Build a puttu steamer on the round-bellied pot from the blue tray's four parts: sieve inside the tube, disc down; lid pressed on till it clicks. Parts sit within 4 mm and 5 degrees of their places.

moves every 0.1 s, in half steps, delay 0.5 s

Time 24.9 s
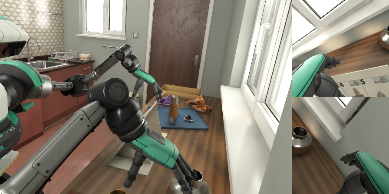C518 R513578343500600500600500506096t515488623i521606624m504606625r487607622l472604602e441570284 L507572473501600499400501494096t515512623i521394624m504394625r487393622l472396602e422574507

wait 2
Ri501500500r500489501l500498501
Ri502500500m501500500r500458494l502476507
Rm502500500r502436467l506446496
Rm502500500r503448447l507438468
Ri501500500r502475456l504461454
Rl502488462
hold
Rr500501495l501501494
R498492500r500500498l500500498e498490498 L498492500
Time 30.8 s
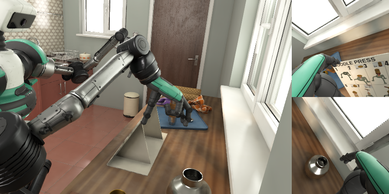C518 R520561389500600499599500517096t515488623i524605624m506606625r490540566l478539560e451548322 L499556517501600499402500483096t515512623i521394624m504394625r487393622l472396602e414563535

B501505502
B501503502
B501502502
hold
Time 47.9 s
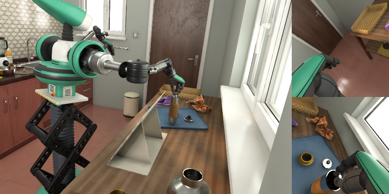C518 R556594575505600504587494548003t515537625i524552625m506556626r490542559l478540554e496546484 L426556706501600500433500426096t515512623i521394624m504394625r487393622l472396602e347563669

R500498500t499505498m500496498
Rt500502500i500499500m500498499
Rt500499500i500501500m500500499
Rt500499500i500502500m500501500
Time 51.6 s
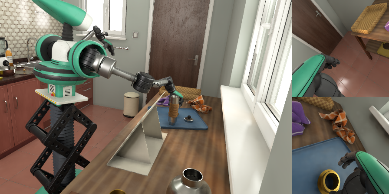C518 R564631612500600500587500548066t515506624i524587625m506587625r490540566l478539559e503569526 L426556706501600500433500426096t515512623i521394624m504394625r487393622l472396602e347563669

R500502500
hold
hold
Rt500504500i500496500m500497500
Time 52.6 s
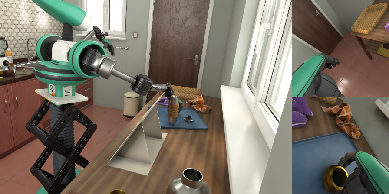C518 R564640612500600500587500548063t515508624i524585625m506586625r490540566l478539559e502572528 L426556706501600500433500426096t515512623i521394624m504394625r487393622l472396602e347563669

Rt500508500i500498500m500497500r500500499l501500499
Rt501514499i499496500m500494499r500500497l501500497
Rt501516499i499494500m500493499
R500498500t501515498r500500497
R500482500500502500500t501516498i499493499m500491498r500500497l501501497
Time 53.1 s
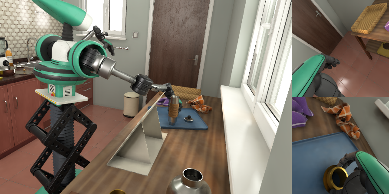C518 R564640612500600500587500548057t515510625i524579625m506584625r490540566l478539559e502572528 L426556706501600500433500426096t515512623i521394624m504394625r487393622l472396602e347563669

R500462498
R501434496500506500500t501515498i499490498r500500497
R499414494500508502500m500494499r500501497l500500498
R501398490500510502500
R502392484498512500500
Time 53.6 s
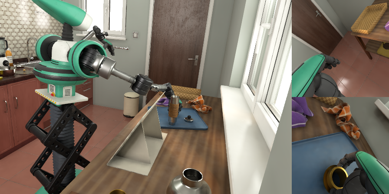C518 R563640612500600500588500548055t515512625i524579626m506584626r490540562l479539556e502572528 L426556706501600500433500426096t515512623i521394624m504394625r487393622l472396602e347563669

R504390473498514500500r500501498l500501499
R505394463500516500500
R505398453500516500500
R506404443498518502500r499501499l500501499
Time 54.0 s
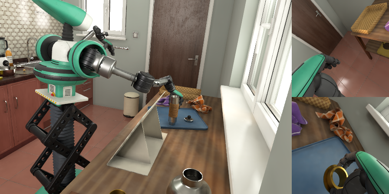C518 R564625611500600501590500544052t515513624i524579625m506581625r490541559l479540553e504567525 L426556706501600500433500426096t515512623i521394624m504394625r487393622l472396602e347563669

R506412430498518502500
R507420420500518500500
R507432410500520500500
R507444404498522502500
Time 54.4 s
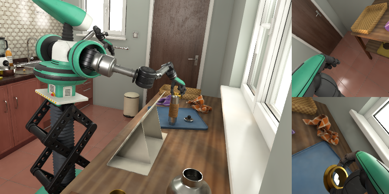C518 R565600604501600501595499532052t515513624i524579625m506581625r490542557l479541552e506558517 L426556707501600500433500426096t515512623i521394624m504394625r487393622l472396602e347563669

R506456398498522502500
R505464394500522502500
R505474390500522500500
R503480391498522500500
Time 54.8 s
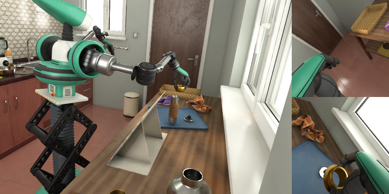C518 R566584590501600501598499521052t515513624i524579625m506581625r489542556l478541551e506553510 L426556707501600500433500426096t515512623i521394624m504394625r487393622l472396602e347563669

R500486389498524502500
R500490389500524502500
R501496391500524500500
R499500391500524500500
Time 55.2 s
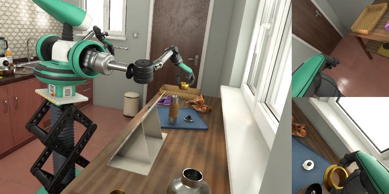C518 R567575564500600501600500502052t515513624i524579625m506581625r489542556l478541551e500546491 L426556706501600500433500426096t515512623i521394624m504394625r487393622l472396602e347563669

R498504389498524502500
R496506389500524502500
R496508389500524500500e450482459
R494510390498524500500e451482465
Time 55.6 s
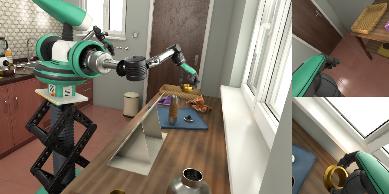C518 R567573543500600501599500486052t515513624i524579625m506581625r489542556l478541551e493541481 L426556706501600500433500426096t515512623i521394624m504394625r487393622l472396602e347563669

R495512392500524500500e453482470
R493512392500524500500e456484474
R493514392500524500500
R491516392498522500500
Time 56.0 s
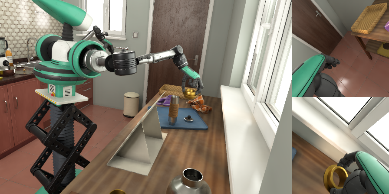C518 R567575516500600501594500467052t515513624i524579625m506581625r489542556l478541551e480534467 L426556706501600500433500426096t515512623i521394624m504394625r487393622l472396602e347563669

R489518393498522500500
R489518393500522500500e468494486
R489518393500522500500e472500488
R489518393500522500500e474500490
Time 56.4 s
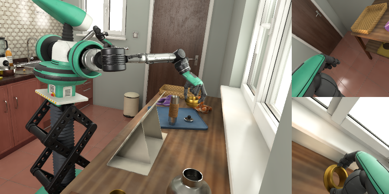C518 R565578493500600501587500450052t515513624i524579625m506581625r489542556l478541551e469530461 L426556706501600500433500426096t515512623i521394624m504394625r487393622l472396602e347563669

R487520393500522500500e479498491
R485520393498520500500e483500492
R485520395498518500500e485504494
R483522395500518500500
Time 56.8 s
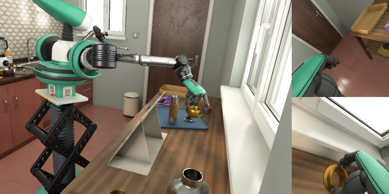C518 R563582472500600501579500438052t515513624i524579625m506581625r489542556l478541551e464528458 L426556706501600500433500426096t515512623i521394624m504394625r487393622l472396602e347563669

R483522395500518500500
R483522393498518498500
R481524396498516498500e502514498
R479526398500514500500e506520499
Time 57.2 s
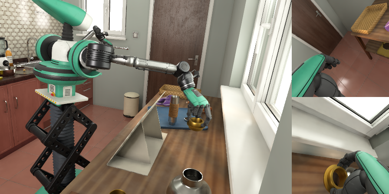C518 R560586448500600500568501427052t515513624i524579625m506581625r489542556l478541551e459529456 L426556706501600500433500426096t515512623i521394624m504394625r487393622l472396602e347563669

R480526402500512500500e510522501
R481526410498512500500e515520504
R484526430498508498500e514520502
R490524455498504498500e508516503
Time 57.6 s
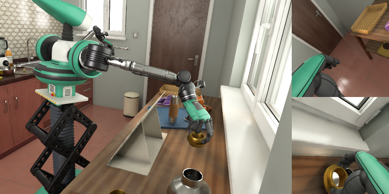C518 R556591425500600500558500419052t515513624i524579625m506581625r489542556l478541551e458530456 L426556706501600500433500426096t515512623i521394624m504394625r487393622l472396602e347563669

R493512479m500495500r500501499e508510499
R497502496498502500500
hold
hold
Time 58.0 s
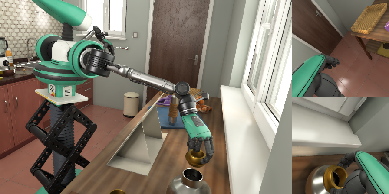C518 R551599403500600501550501413052t515513624i524579625m506581625r489542556l478541551e461536456 L426556706501600500433500426096t515512623i521394624m504394625r487393622l472396602e347563669

hold
R500500500
R498502500498500502500
R498502502496500503500
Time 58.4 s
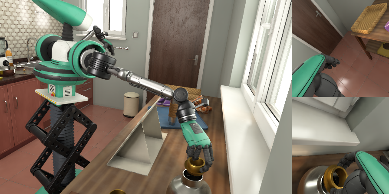C518 R550600401500600500549500413052t515513624i524579625m506581625r490543556l478542551e461537456 L426556706501600500433500426096t515512623i521394624m504394625r487393622l472396602e347563669

R498502502496500503500
R498502502498500502500
R496502503498500502500
R496502501496500503500
R498504500496500503500
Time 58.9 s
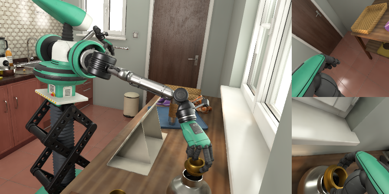C518 R550601401500600499549500413052t515513624i524579625m506581625r490543556l478542551e462537456 L426556706501600500433500426096t515512623i521394624m504394625r487393622l472396602e347563669

R498506502498500502500
R498508502498500502500
R498508500
R500508500
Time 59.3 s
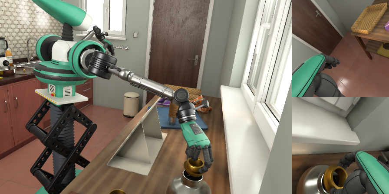C518 R550602401498600498549499413052t515513624i524579625m506581625r490543556l478542551e462536456 L426556706501600500433500426096t515512623i521394624m504394625r487393622l472396602e347563669

R500508500
R500508500
R500508500
R500510502
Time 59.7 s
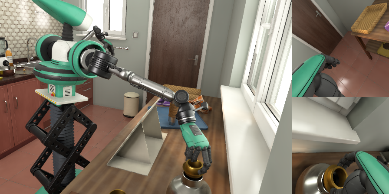C518 R549603401496600496549498413052t515513624i524579625m506581625r490543556l478542551e462536457 L426556706501600500433500426096t515512623i521394624m504394625r487393622l472396602e347563669

R498510502
R498508500
R500508500
R500508500
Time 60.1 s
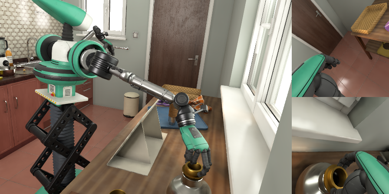C518 R549606401496600495549498413052t515513624i524579625m506581625r490543556l478541551e463537457 L426556706501600500433500426096t515512623i521394624m504394625r487393622l472396602e347563669

hold
R500498500
hold
hold
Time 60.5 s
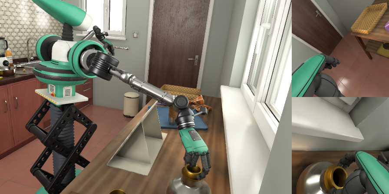C518 R549608401496600495549498413052t515513624i524579625m506581625r490543556l478542551e463537457 L426556706501600500433500426096t515512623i521394624m504394625r487393622l472396602e347563669

hold
hold
hold
Rt501511499i500493500m500496500
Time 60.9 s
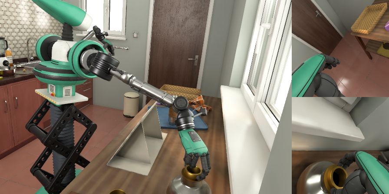C518 R549609401496600495549498413052t515513624i524579625m506581625r490543556l478542551e464538457 L426556706501600500433500426096t515512623i521394624m504394625r487393622l472396602e347563669

Rt500503500i500498500m500499500
Rt500499500i500501500m500501500
R500500502t500499500i500501500m500501500
Rt500498500i500502500m500502500
Rt500498500i500502500m500503500
Rt500498500
Ri500502500m500501500r500499502l500499501
R498494500t500498500i500503500m500501500r500498504l500499503
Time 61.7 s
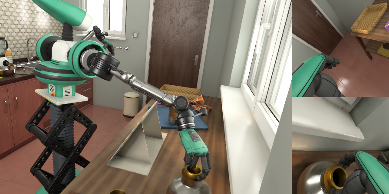C518 R550609401496600495549498413056t515511624i524581625m506582626r490543556l478542551e464538457 L426556706501600500433500426096t515512623i521394624m504394625r487393622l472396602e347563669

R498476500r501497505
R500458502r500499506l501498506
R504456516500498500500l501500503
R507462535500494500500r500500504l500500503
R513470565500490500500l500500502
R517478589500488500500r500500502l501499503e483482496
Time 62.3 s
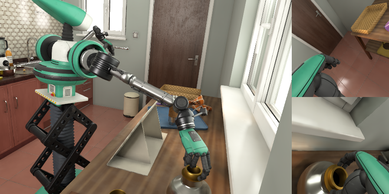C518 R550608401496600495549498413061t515509624i524584625m506585626r490542558l478541552e464537457 L426556706501600500433500426096t515512623i521394624m504394625r487393622l472396602e347563669

R517484603502486500500l501499502e485488496
R517486607502484500500r500500501e492486499
R515488609502482500500e496488501
R513492609502482500500e500492502
